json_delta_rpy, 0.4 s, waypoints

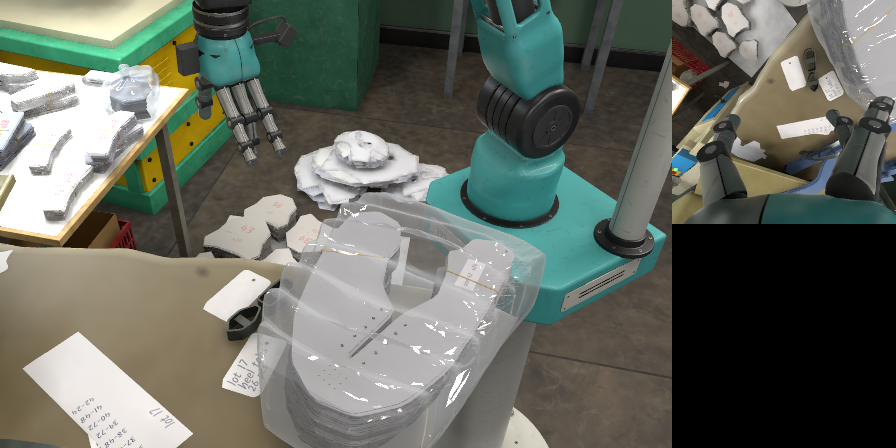R 486 -41 1170, 6 -1 -100, -12 99 -2, 92, tips 0 -55 122, 19 85 110, 0 51 124, -19 85 110. Camera 728 622 1601, -39 -66 -64, -86 51 0

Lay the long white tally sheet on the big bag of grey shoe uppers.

{"arm": {"position": {"x": 128.8, "y": 20.2, "z": -100.7}, "rotation": {"roll": -1.6, "pitch": -5.2, "yaw": 9.6}, "grip": 0.90, "thumb": {"thumb_x": 0.0, "thumb_y": -0.8, "thumb_z": -0.6}, "index": {"index_x": 0.0, "index_y": 0.8, "index_z": -1.1}, "middle": {"middle_x": 0.0, "middle_y": 2.9, "middle_z": -0.4}, "ring": {"ring_x": 0.0, "ring_y": 0.8, "ring_z": -1.1}}}
